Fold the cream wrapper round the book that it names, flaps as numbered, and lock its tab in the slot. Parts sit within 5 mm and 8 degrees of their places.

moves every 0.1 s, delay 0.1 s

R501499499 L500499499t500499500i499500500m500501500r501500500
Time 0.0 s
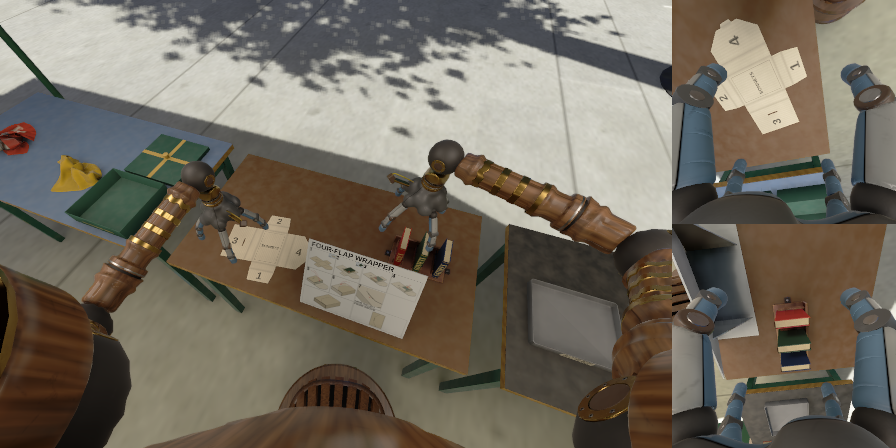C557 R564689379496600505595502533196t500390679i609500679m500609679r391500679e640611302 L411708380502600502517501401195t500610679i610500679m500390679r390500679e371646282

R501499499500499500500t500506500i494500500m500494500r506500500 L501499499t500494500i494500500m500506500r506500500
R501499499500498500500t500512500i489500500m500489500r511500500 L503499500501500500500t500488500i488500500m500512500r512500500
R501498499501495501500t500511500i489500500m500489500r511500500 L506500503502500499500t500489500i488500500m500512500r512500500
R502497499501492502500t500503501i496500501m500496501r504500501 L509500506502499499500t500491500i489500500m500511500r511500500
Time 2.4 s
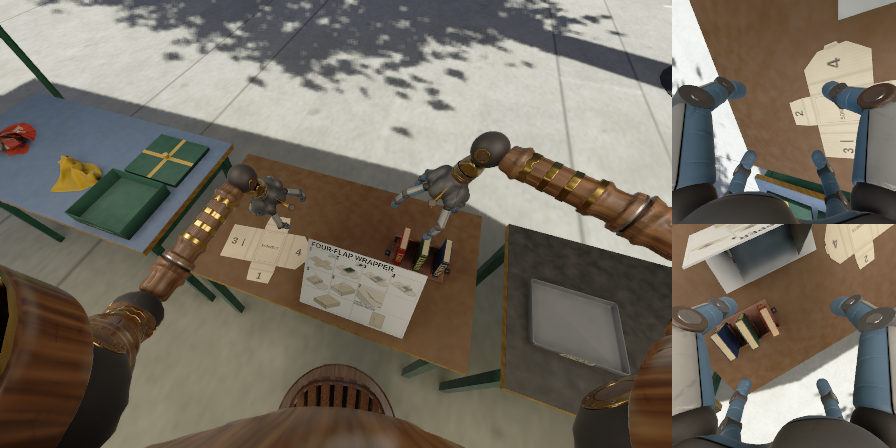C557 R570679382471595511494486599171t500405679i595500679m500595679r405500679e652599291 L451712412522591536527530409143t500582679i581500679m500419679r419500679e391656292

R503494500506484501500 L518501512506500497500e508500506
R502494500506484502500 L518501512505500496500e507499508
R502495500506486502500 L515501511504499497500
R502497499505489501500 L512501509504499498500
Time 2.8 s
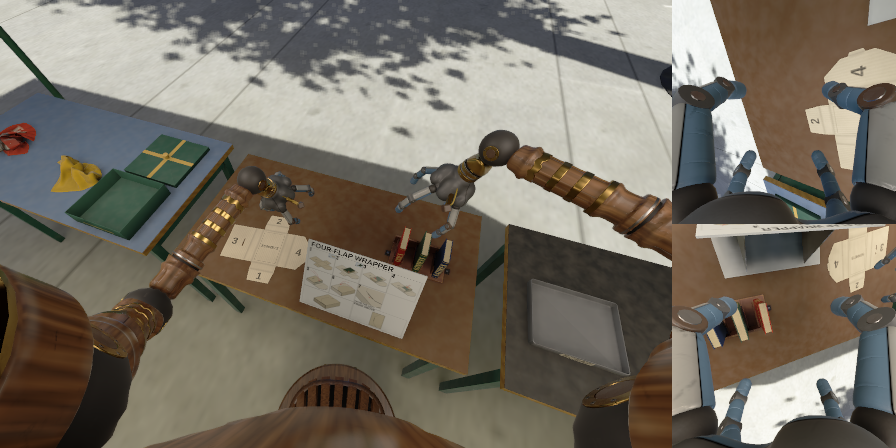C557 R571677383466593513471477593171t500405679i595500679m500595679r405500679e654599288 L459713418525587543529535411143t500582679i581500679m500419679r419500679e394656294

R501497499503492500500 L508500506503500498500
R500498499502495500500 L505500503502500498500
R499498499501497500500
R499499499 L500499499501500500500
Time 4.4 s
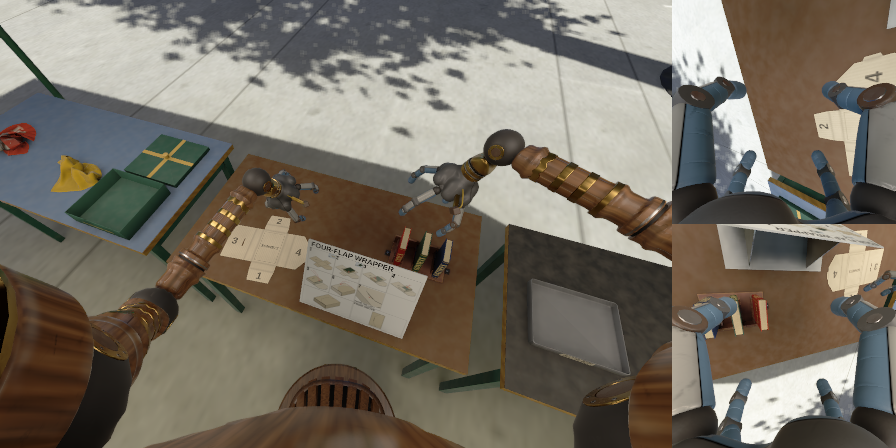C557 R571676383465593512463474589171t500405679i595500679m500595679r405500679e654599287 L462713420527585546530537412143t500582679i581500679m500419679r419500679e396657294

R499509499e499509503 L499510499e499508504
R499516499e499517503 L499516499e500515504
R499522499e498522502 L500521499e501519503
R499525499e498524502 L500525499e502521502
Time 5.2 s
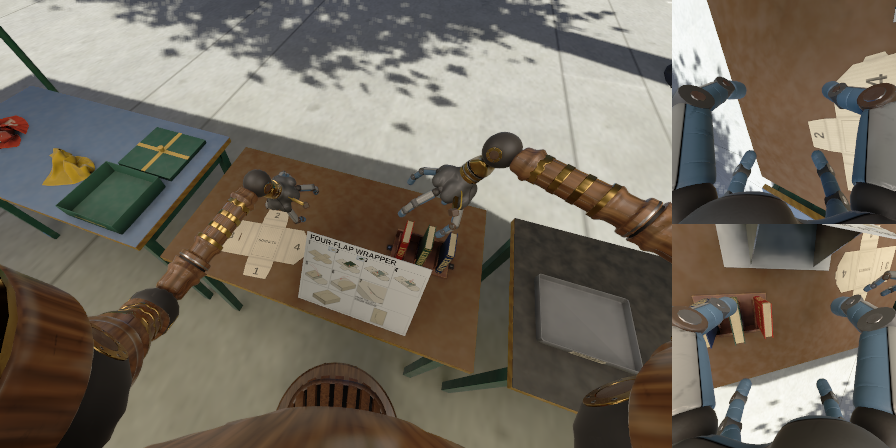C557 R571678383465593512463474589171t500405679i595500679m500595679r405500679e654601287 L462715420527585546530537412143t500582679i581500679m500419679r419500679e396659294

R499520499e498521503 L499520499e501519504
R500519499e499521502 L500519499e501519504
R500519499e499521502 L500519499e501519504
R499519499e499521502 L499519499e500519504
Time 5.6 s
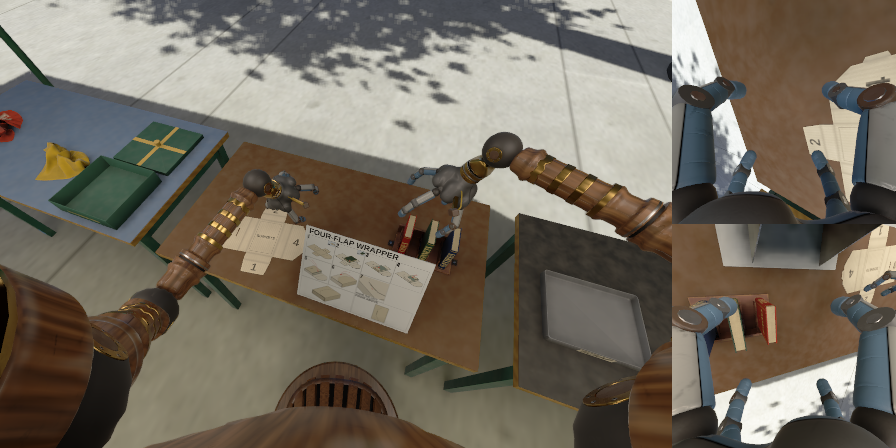C557 R571678383465593513463474589171t500405679i595500679m500595679r405500679e654601287 L462715420527585545530537412143t500582679i581500679m500419679r419500679e396659294

R499518499e499520503 L499518499e500519504
R499514499e499518503 L499515499e499518504
R499508499e499512503 L500509499e499512504
hold
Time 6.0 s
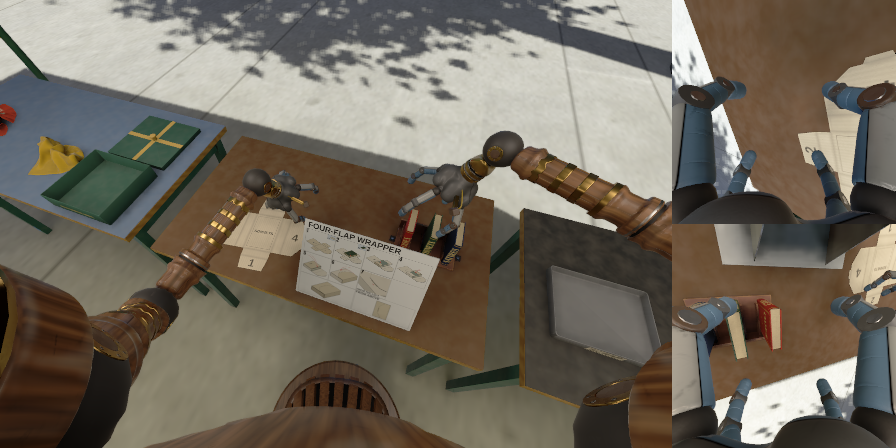C557 R571676383465593513463474589171t500405679i595500679m500595679r405500679e654599288 L462713420527585546530537412143t500582679i581500679m500419679r419500679e396658294

hold
hold
hold
hold
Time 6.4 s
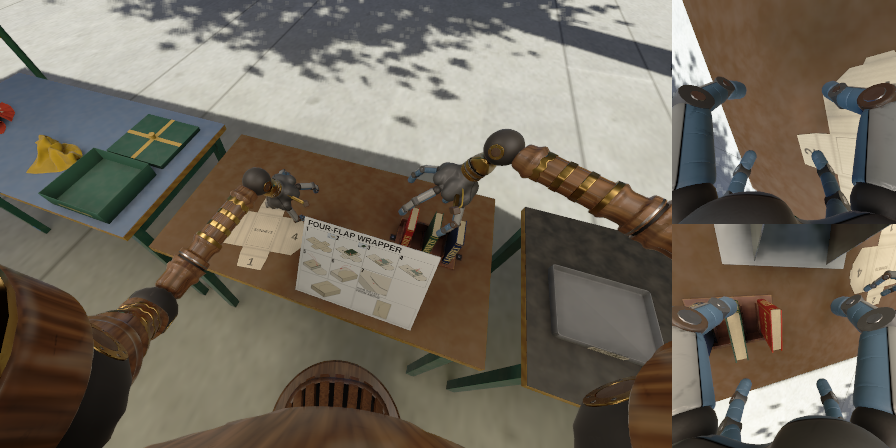C557 R571676383465593513463474589171t500405679i595500679m500595679r405500679e654599288 L462713420527585546530538412143t500582679i581500679m500419679r419500679e396657294

R499502499 L502505498
R500505499 L505512498
R500509500 L509520497
R500512501501500500500 L511524497
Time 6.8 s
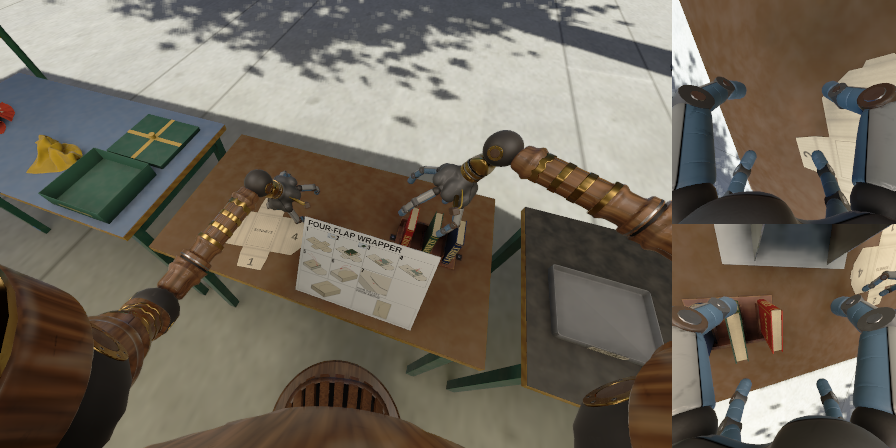C557 R571678383465593512463474589171t500405679i595500679m500595679r405500679e654600288 L464717420527585546530537412143t500582679i581500679m500419679r419500679e398658294

R500517501 L507520497
R500521500 L501513498e502500503
R499523499 L498508498
R498523499e494511502 L496506497
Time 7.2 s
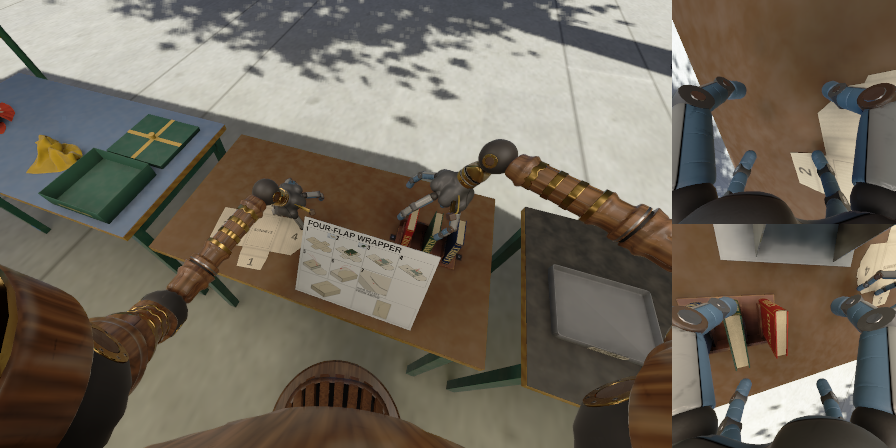C557 R572686384465593513463473589171t500405679i595500679m500595679r405500679e652605287 L466725419527585546530538412143t500582679i581500679m500419679r419500679e400659293

R499520499e495508503 L494503494
R500515499 L490502490500502500500
R499510499 L488502485500504500500
R499505499t500504500i498500500m500498500r502500500 L487501482500506500500r497502499
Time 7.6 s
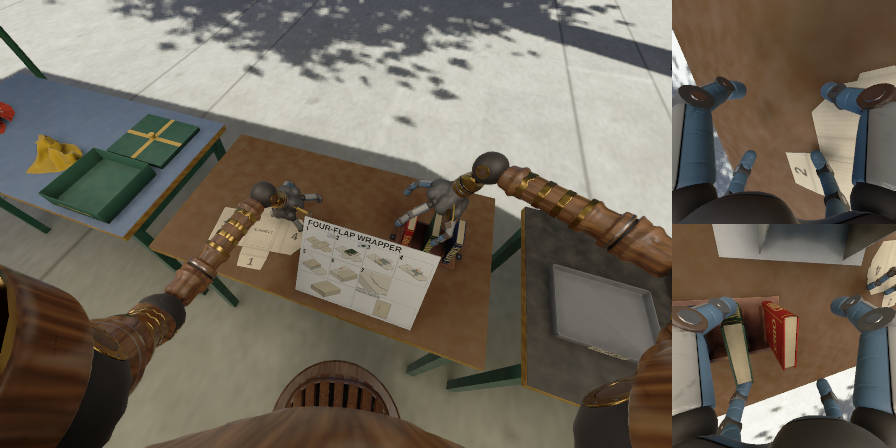C557 R571694384465593513463473589171t500405679i595500679m500595679r405500679e650608287 L463725416528585545529537412141t500580679i581500679m500419679r420499679e398661289

R499502499t500510500i492500500m500492500r508500500 L483501477500508500500t500503500
R500500499t500512500i489500500m500489500r511500500 L479501474500510500500r496502499e483498480
R501499498t500509500i489500500m500489500r511500500 L477502472500511500500t500504500e479495481
R502500498t500497500i499500500m500499500r501500500 L476502473500511500500
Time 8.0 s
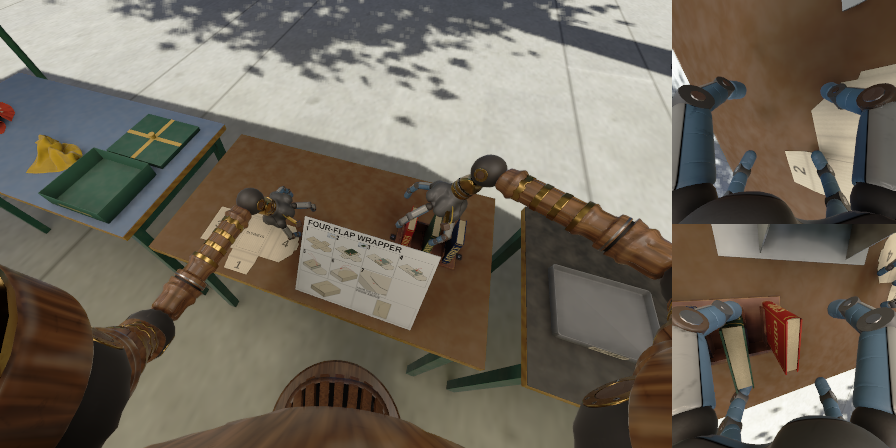C557 R572696384465593513463473589153t500415679i587500679m500587679r413500679e650609287 L457726407533585541517538409142t500580679i581500679m500419679r419500678e392661280

Rt500498501i497500501m500497501r505499501 L474502474500511500500
R501500499t500503501i493500501m500493501r509498501 L474502475500511500500t500505500
R501500498i491500501m500491501r510499501 L473502476500511500500r497501501
R502500498t500510500i488500500m500488500r513499500 L472502477500511500500
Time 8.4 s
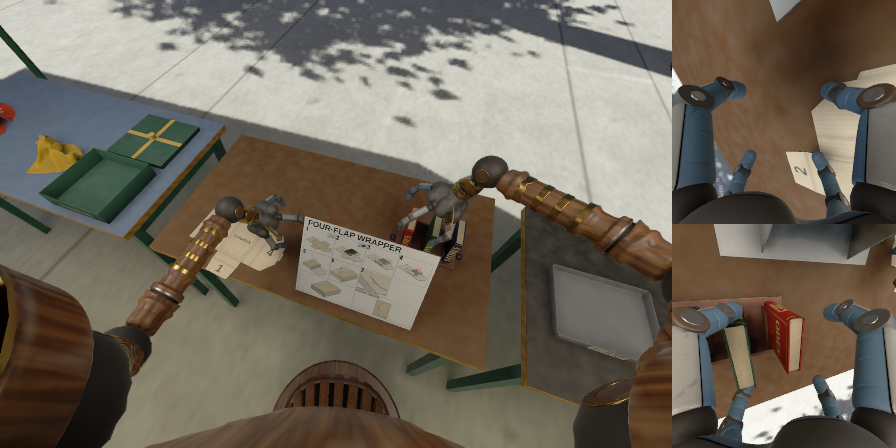C557 R573696384465593513463473589147t500414680i581500680m500581680r417502680e651609287 L446726396540585536503538407142t500580679i581500679m500419679r418500678e383658271

R502500498t500511499i490500499m500490499r514497499 L470502477500512500500t500505500
Rt500511499i491500499m500492499r514495499 L470502479500511500500t500505500
R500499499m500495499r513492499 L474502483500509500500t500505500r497502500
Rt500509500 L479502487500508500500t500505500e485489499
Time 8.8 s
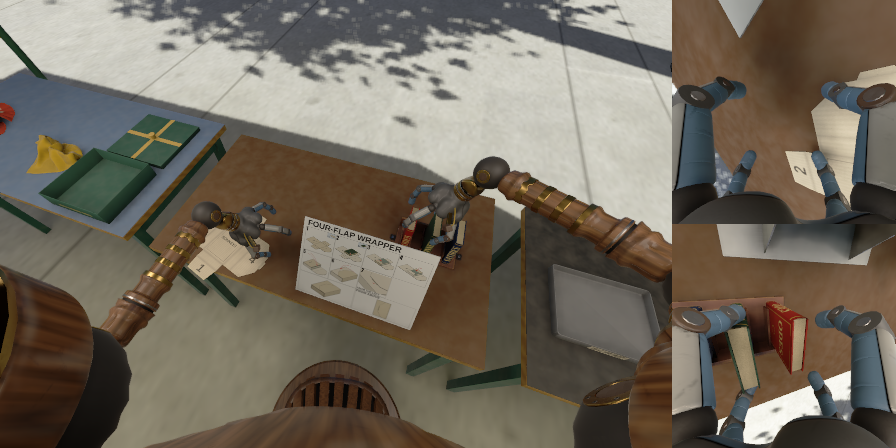C557 R574696383465593513463473589132t500418679i569500679m500569679r420506679e651609286 L435725387545585529489538408143t500581679i581500679m500419679r418499679e374654266

R500496499r513490500 L485502491500506500500t500505500
R500492499 L490503494t500505500r497503500
R499488498 L495503496
R498485496 L497502497500501500500
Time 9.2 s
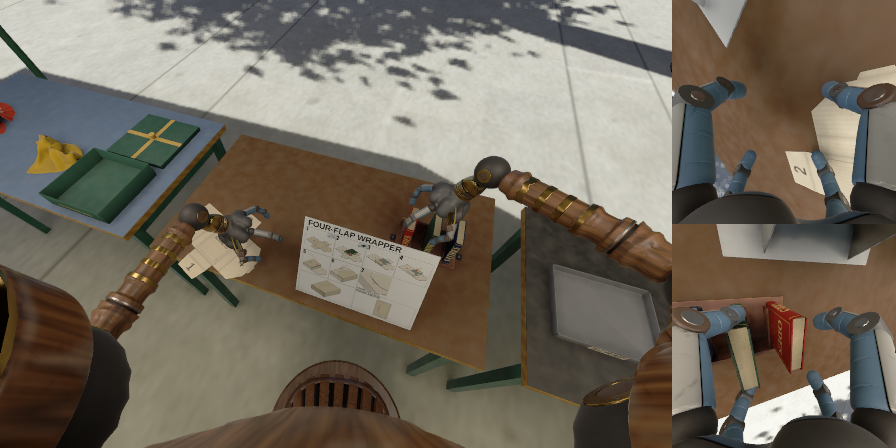C557 R574695383465593513463473589131t500418679i568500679m500568679r419506679e652608286 L430725384546585526483537409143t500582679i581500679m500419679r419499679e371651265

R498481493
R496477490e506488499
R495473488e507485499
R495472488e507486498
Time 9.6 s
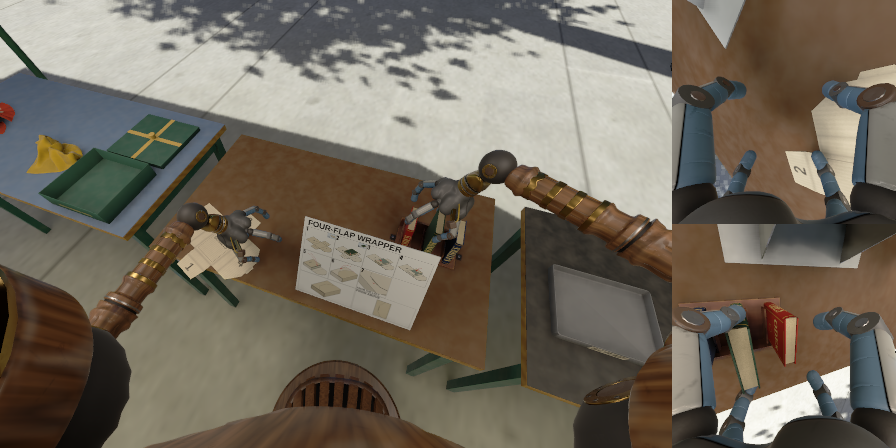C557 R573686380465593514463473589131t500418679i568500679m500568679r419505679e655603284 L430725384546585526482537409144t500582679i581500679m500419679r419500679e371651266

R497482492r513489500 Lr497503499
R499493497 Lt500504499
Lr497503499
hold
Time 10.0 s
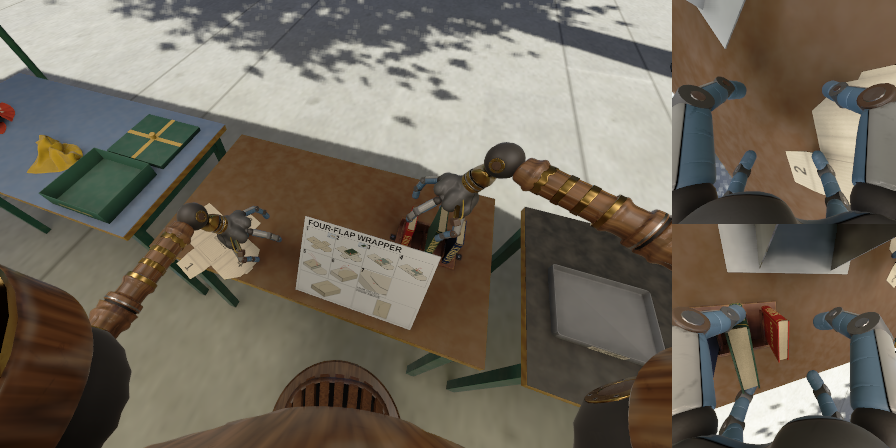C557 R572680378465593513463473589131t500418679i568500679m500568679r419505679e656601283 L430725384546585525482537409144t500583679i581500679m500419679r418500678e371651266

Lt500503500
Lr497502500
R499498498 Lt500502500
R499494499 L500499498
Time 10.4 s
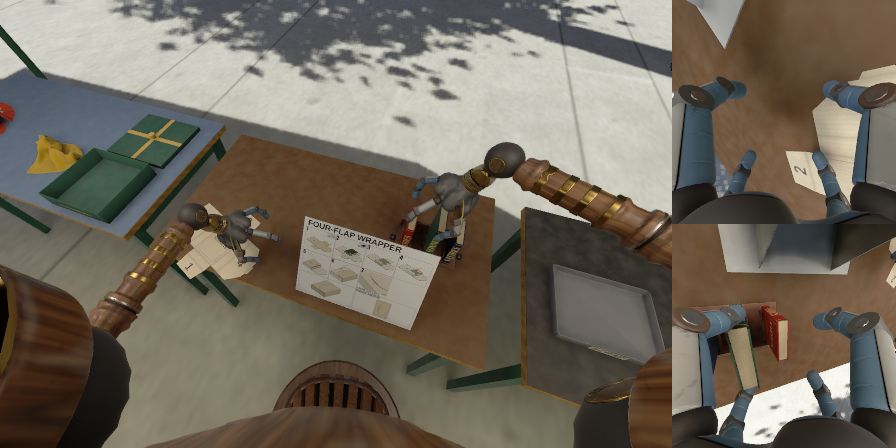C557 R572680378464593513463473589131t500418679i568500679m500568679r419505679e656601283 L430725384546585525482537409144t500583678i581500679m500419679r418500678e371651266

R499488499 L501494499r497502501
R499479499500501499500 L502488499t500500501
R499470498 L502483498t500495501i498500500m500502500r503499501
R498459499500502500500e504478507 L501484495502501497500t500493500i496500500m500504500r504498500
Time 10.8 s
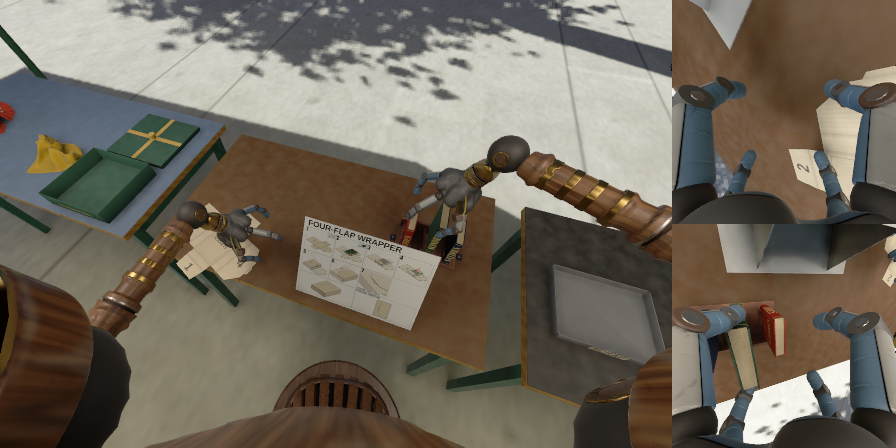C557 R571672377465593514464473589131t500418679i568500679m500568679r419505679e657598283 L431721384547585526482537409145t500583679i581500679m500419679r416502679e370651265

R496454500500503500500e504475508 L500488493503502494500r504498500
R492461502500503500500e501481510 L501490491504503493500i496500500m500504500r504499500
R487472504500504500500e497488513 L501490491504503493500t500499500r504499500
R477478508500506501500e492493519 L501490492504503493500t500499500r504500500
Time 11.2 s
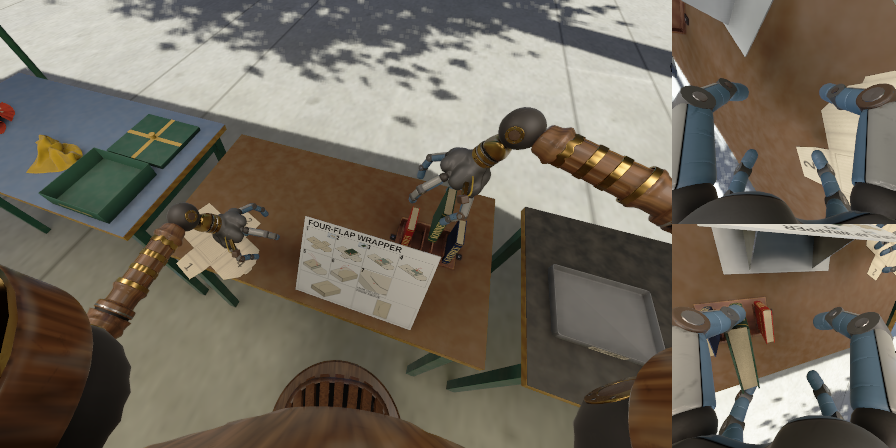C557 R568655379466593516469473591131t500418679i568500679m500568679r419505679e658589287 L431716381555579528483544412135t500578679i577500679m500423679r421500679e370651259

R467480513501508502500e487495526 L500490492503503493500t500502500r501500500
R460487516501510502500e483498530 L500491491503503492500t500497500i493500500m500507500r506500500
R457493518501511502500e481500531 L500491491503502492500t500499500i499500500m500501500r502500500
R455498518502512502500e476505533 L500490492503502493500t500497500i497500500m500503500r504500500
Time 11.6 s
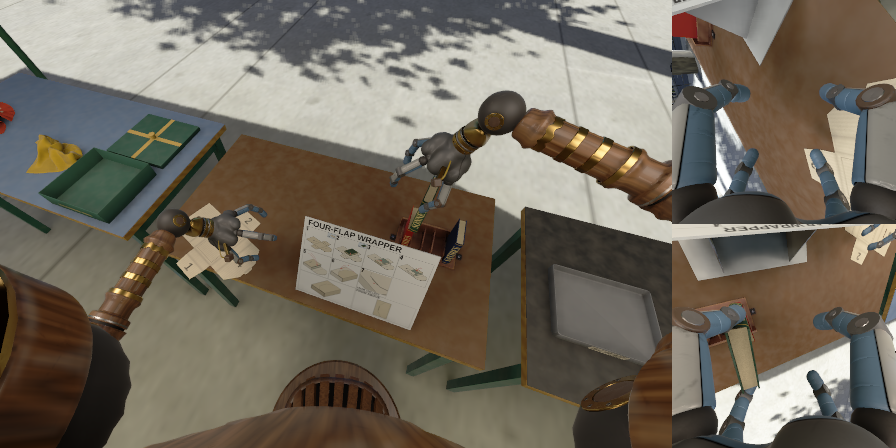C557 R552650387465591522483471594131t500418679i568500679m500568679r419505679e652588299 L432712377564570530485550415129t500576679i573500679m500427679r425500679e371653253

R454502518502513502500e473508533 L501491492503503493500t500499500i503500500m500497500r499500500
R453504519502513502500e469510534 L501492493503503494500
R454506519502513501500e466510534 L500494494503502495500
R454508518502513501500e464510533 L500496496
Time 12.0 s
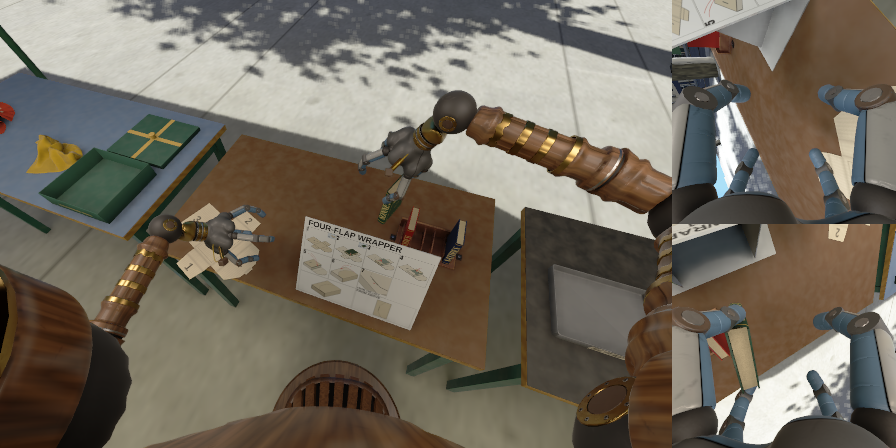C557 R531652396468590530503469595131t500418679i568500679m500568679r419505679e639592314 L432708375571563530486555418131t500576679i575500679m500425679r425500679e373654250

R453510517502513501500e462511531 L501497497500501498500
R454512516502513501500e459513529
R454513516503513501500e457513527
R455515515503512501500e455513525
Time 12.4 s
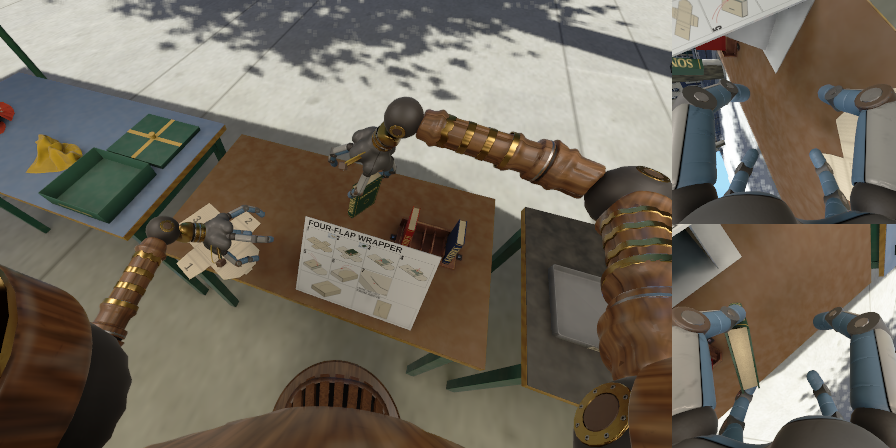C557 R511657404474589538523467592131t500418679i568500679m500568679r419505679e621596327 L433708374573562530487555418131t500576679i575500679m500425679r425500679e373654249

R455516514502512501500e452514523
R456517514502512500500e450514520
R457518514502511500500e448513518
R463515511502510500500e456510513
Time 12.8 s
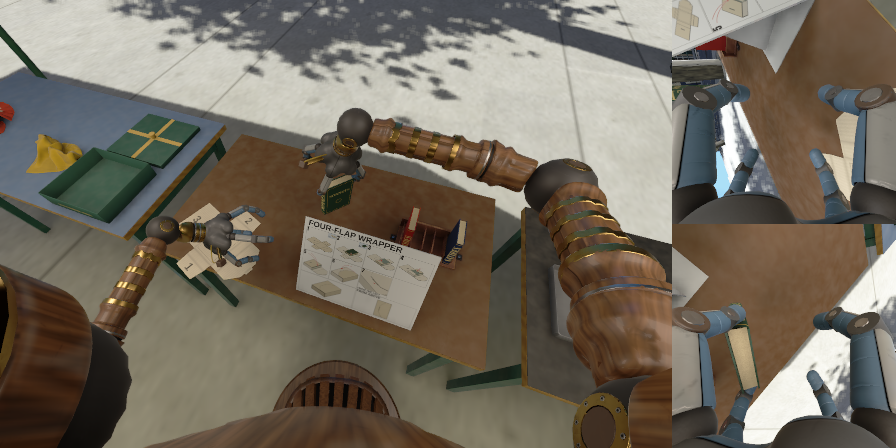C557 R491665412480588544539466586131t500418679i568500679m500568679r419505679e600602336 L433708374573562530487555418131t500576679i575500679m500425679r425500679e373654249

R472512508502508501500e465508509
R483508505502505500500e477505505
R492504502501502500500e485503503
R497500500e493501501
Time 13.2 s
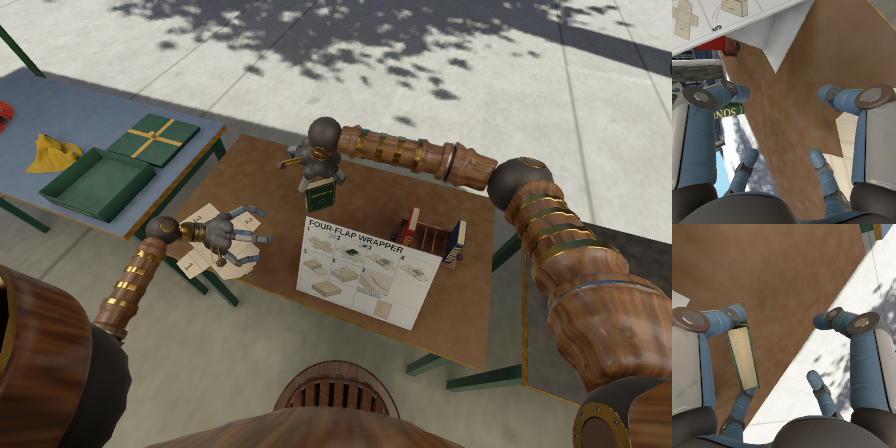C557 R482669415484587547546465581131t500418679i568500679m500568679r419505679e589604339 L433708374573562530487555418131t500576679i575500679m500425679r425500679e374654249

Re497500501
hold
hold
hold
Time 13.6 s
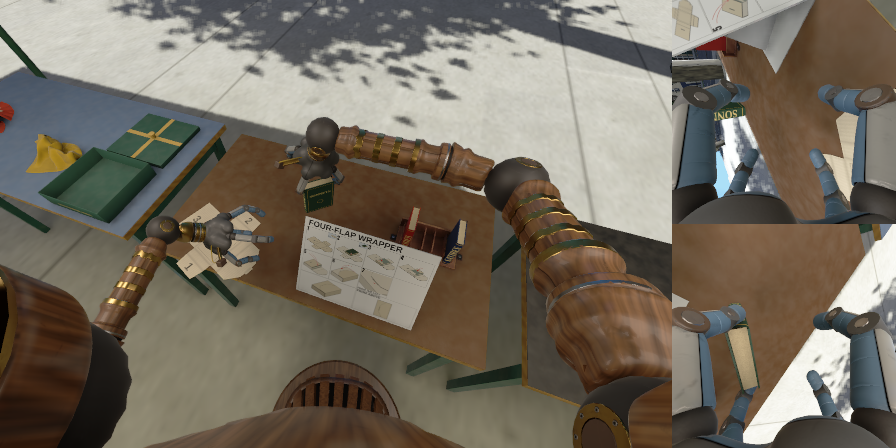C557 R481669415484587547546464581131t500418679i568500679m500568679r419505679e589604339 L433707374573562530487555418131t500576679i575500679m500425679r425500679e374654249

hold
R503499498
L502499498
R503498499
hold
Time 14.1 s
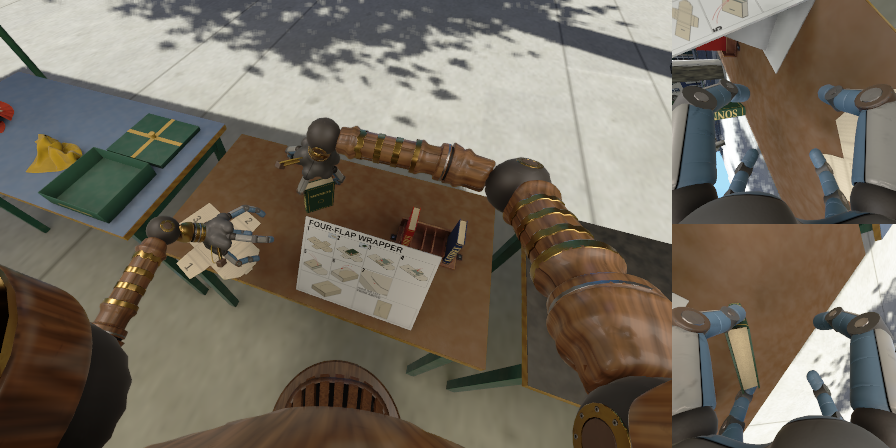C557 R482669415483587547546464581131t500418679i568500679m500568679r419505679e589604339 L433707374573562530487555418131t500576679i575500679m500425679r425500679e374654249

L501499499
hold
B500501499
B499504498
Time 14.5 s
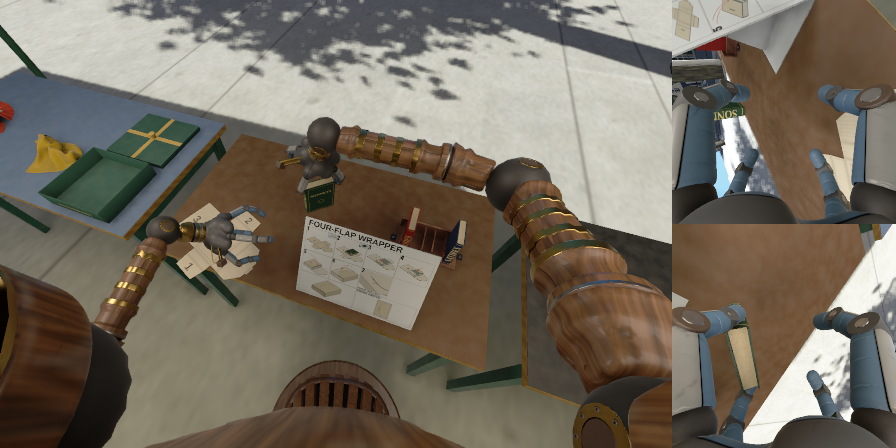C557 R482669415483587547546464581131t500418679i568500679m500568679r419505679e589604339 L433707374573562530487555418131t500576679i575500679m500425679r425500679e374654249

B497508496
B496512493
B495516490
B494520489
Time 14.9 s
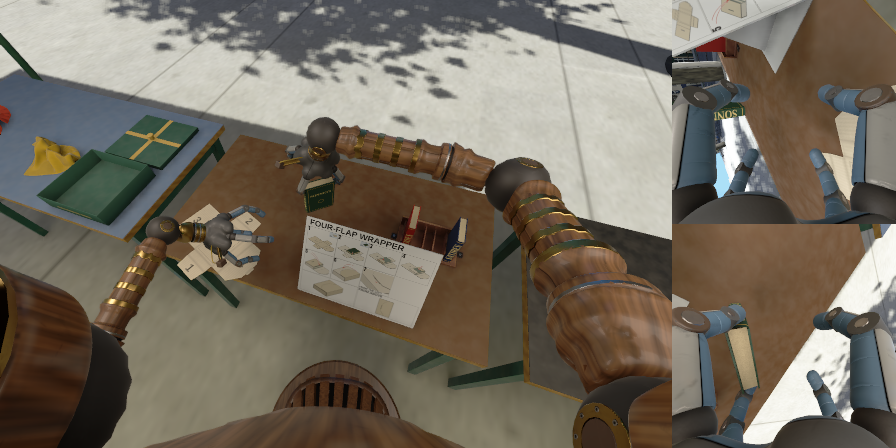C557 R482669415483587547546464581131t500418679i568500679m500568679r419505679e588604339 L433707374573562530487555418131t500576679i575500679m500425679r425500679e373654249

B493524487
B492527484
B491531481
B490535480
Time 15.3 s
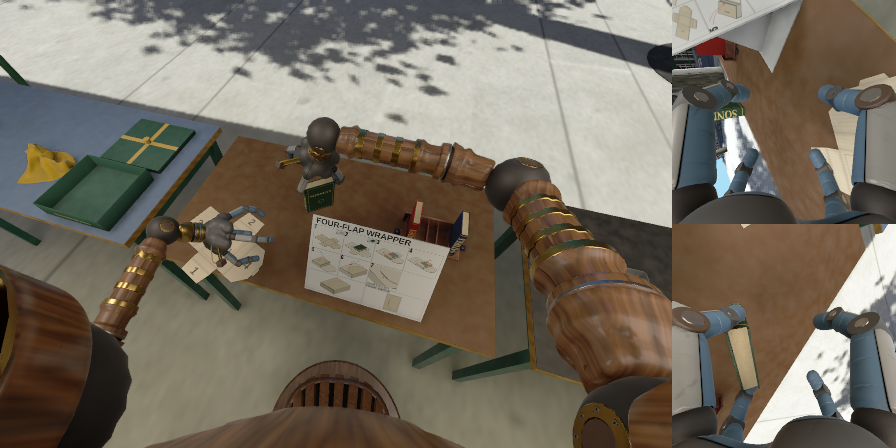C557 R482669415483587547546464581131t500418679i568500679m500568679r419505679e589604339 L433708374573562530487555418131t500576679i575500679m500425679r425500679e373654249

B489538478
B488541476
B487544474
B486547473
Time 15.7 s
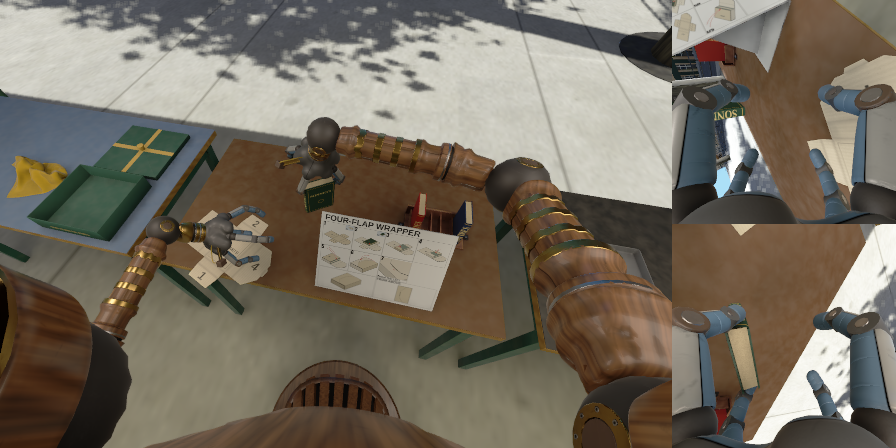C557 R482669415483587547546464581131t500418679i568500679m500568679r419505679e589604339 L433707374573562530487555418131t500576679i575500679m500425679r425500679e373654249

B485549472
B485552470
B485554468
B484556467
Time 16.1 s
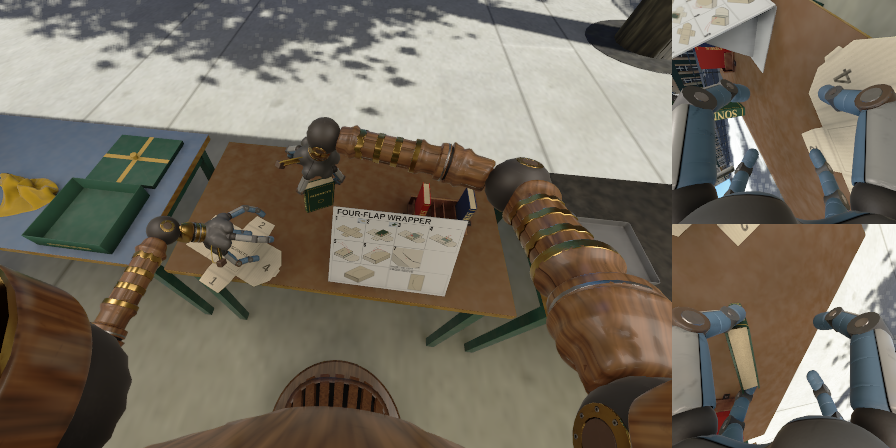C557 R482669415483587547546464581131t500418679i568500679m500568679r419505679e589604339 L433707374573562530487555418131t500576679i575500679m500425679r425500679e373654249

B484558467
B483559466
B483560465
B483561464
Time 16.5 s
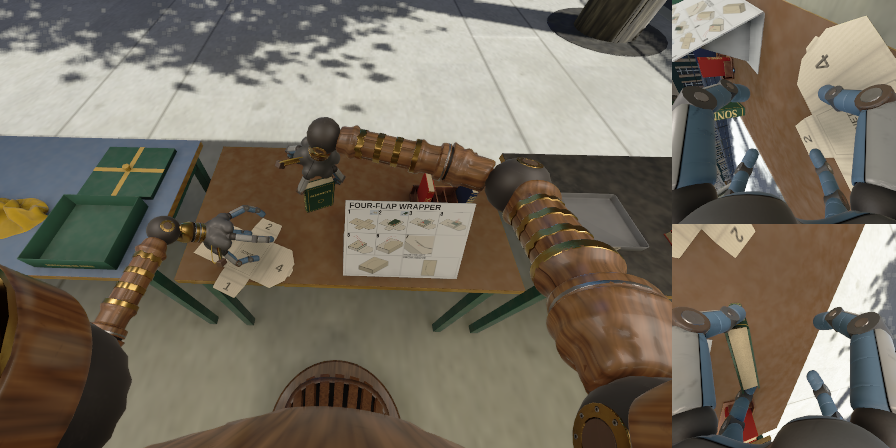C557 R482669415483587547546464581131t500418679i568500679m500568679r419505679e589604339 L433708374573562530487555418131t500576679i575500679m500425679r425500679e374654249

B483562464
B482562464
B482562464
B483562464
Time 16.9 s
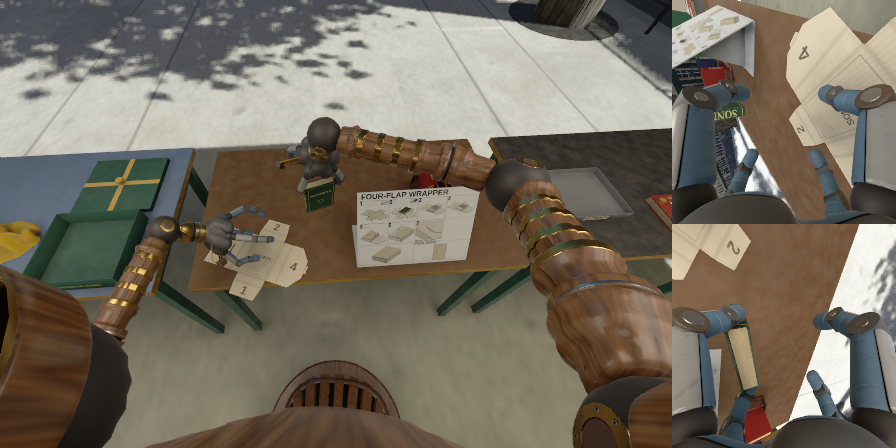C557 R482669415483587547546464581131t500418679i568500679m500568679r419505679e589604339 L433708374573562530487555418131t500576679i575500679m500425679r425500679e374654249

B483562465
R501499499 B483561465
B483559465
B484558466
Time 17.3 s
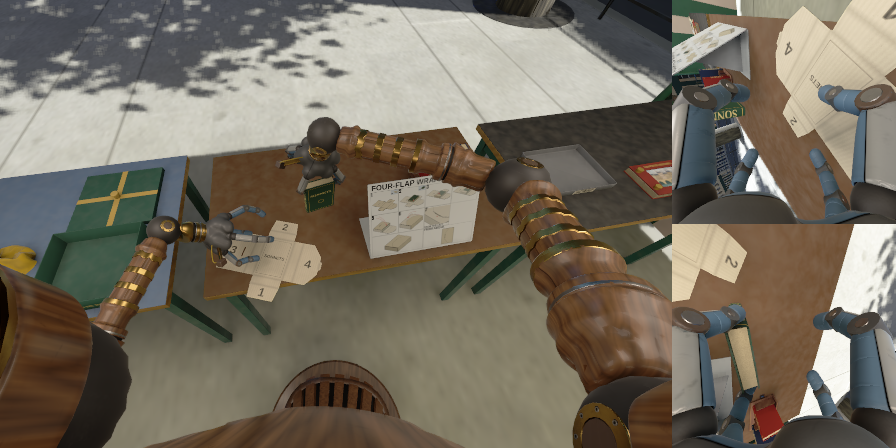C557 R482669415484587547546464581131t500418679i568500679m500568679r419505679e589604339 L433708374573562530487555418131t500576679i575500679m500425679r425500679e374654249

B484557467
B484555468
B484553469
B485551471
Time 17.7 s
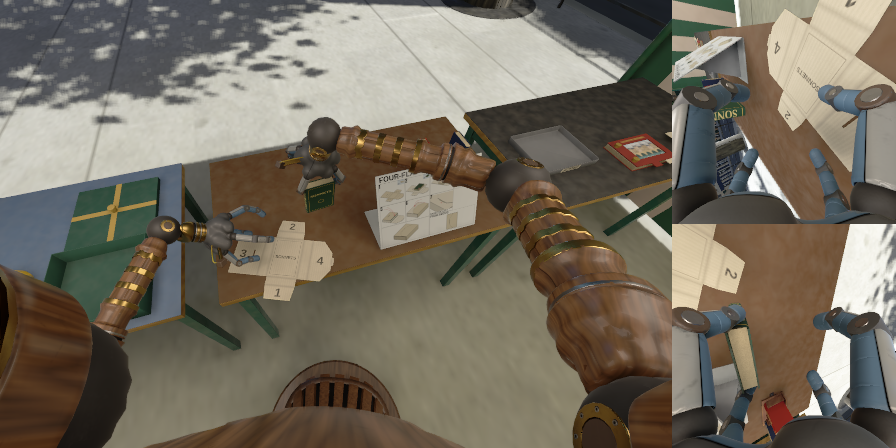C557 R482669415483587547546464581131t500418679i568500679m500568679r419505679e589604339 L433708374573562530487555418131t500576679i575500679m500425679r425500679e374654249

B486548472
B487545474
B488542475
B489540477
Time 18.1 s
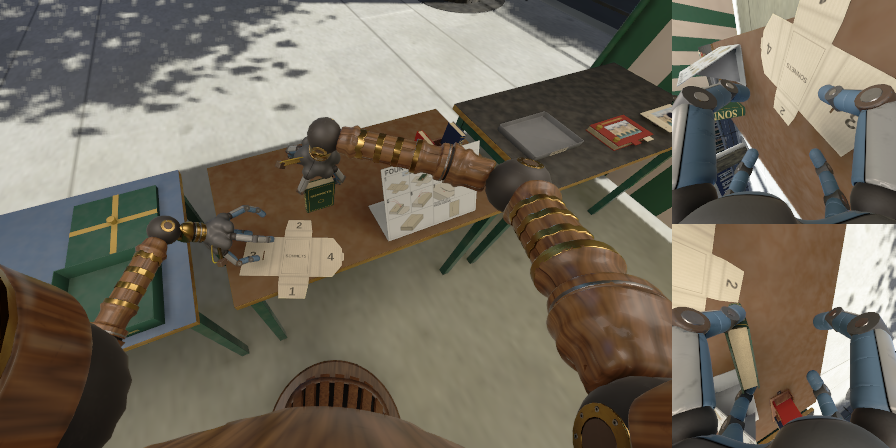C557 R482669415484587547546464581131t500418679i568500679m500568679r419505679e590604339 L434708374573562530487555418131t500576679i575500679m500425679r425500679e374654249

B489536479
B490533481
B491529483
B493525485
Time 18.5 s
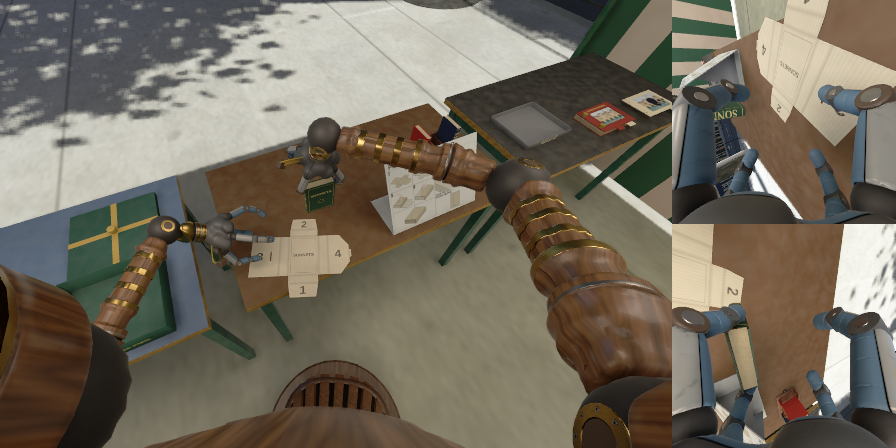C557 R482669415484587547546464581131t500418679i568500679m500568679r419505679e590604339 L434707374573562530487555418131t500576679i575500679m500425679r425500679e374654249

B494521487
B495518490
B495514492
B497510494
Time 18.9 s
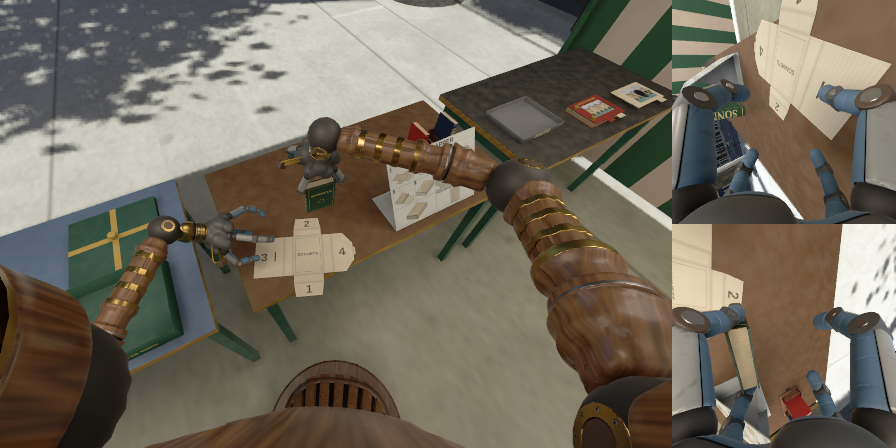C557 R482669415484587547546464581131t500418679i568500679m500568679r419505679e590604339 L434708374573562530487555418131t500576679i575500679m500425679r425500679e374654249

L501498498 B498506497
hold
hold
hold
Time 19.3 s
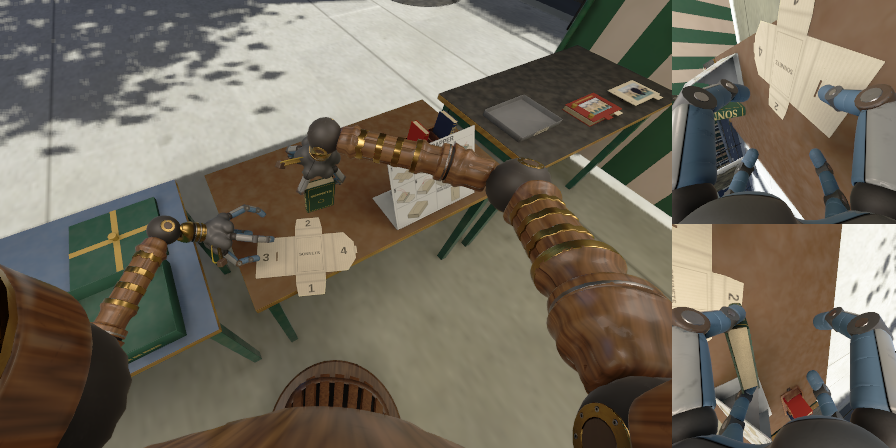C557 R482669415484587547546464581131t500418679i568500679m500568679r419505679e590604339 L434707374573562530487555418131t500576679i575500679m500425679r425500679e374654249

hold
hold
hold
hold
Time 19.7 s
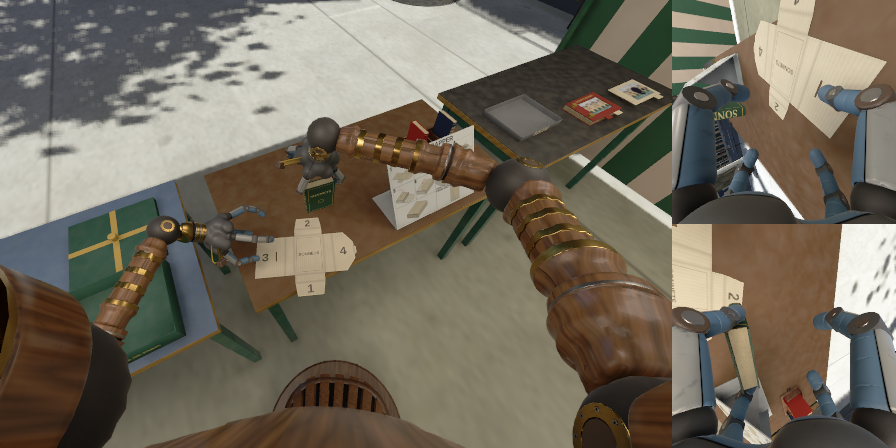C557 R482669415484587547546464581131t500418679i568500679m500568679r419505679e589604339 L433707374573562530487555418131t500576679i575500679m500425679r425500679e374654249

hold
hold
R501498495 L501502499
R500499489500501500500 L501507499
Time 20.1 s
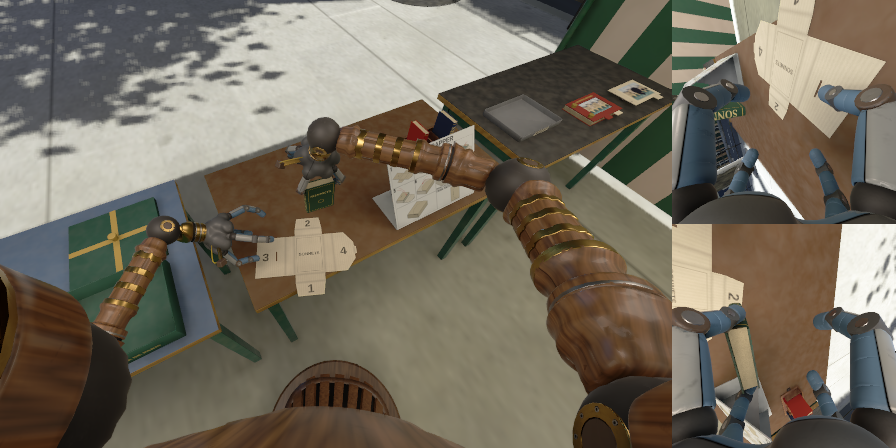C557 R482669415483587547546464581131t500418679i568500679m500568679r419505679e589604339 L433708374573562530487555418131t500576679i575500679m500425679r425500679e374654249

R499499481501502500500 L502515498e497498506
R498500473501502500500 L502520498e491493508
R497501464501503500500 L500515499e494495507
R497503456501504500500 L500506499e498499504
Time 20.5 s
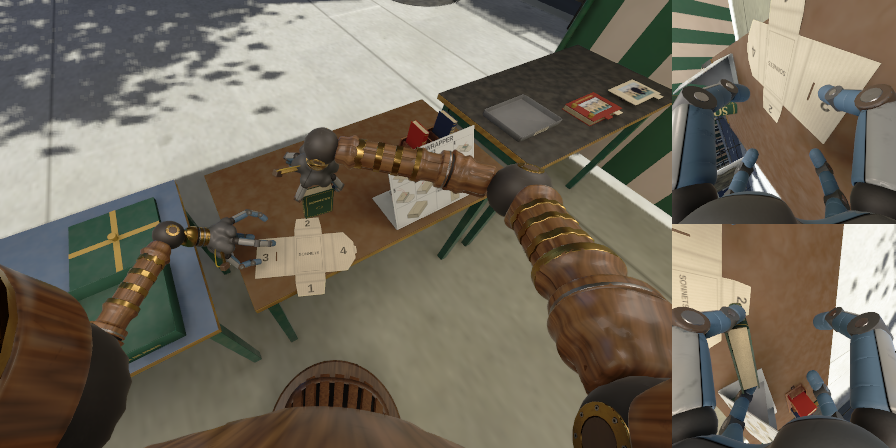C557 R481670404485586549549463579131t500418679i568500679m500568679r419505679e591608337 L433715374573562530487555418131t500576679i575500679m500425679r425500679e372652250

R497506453501505500500 L503501497501500499500e498499502
R498508454501505501500 L507500495501499498500e497497499
R497511456501505500500 L511501491502499497500e497497495
R497513457501505500500 L515501489503499495500e497497493
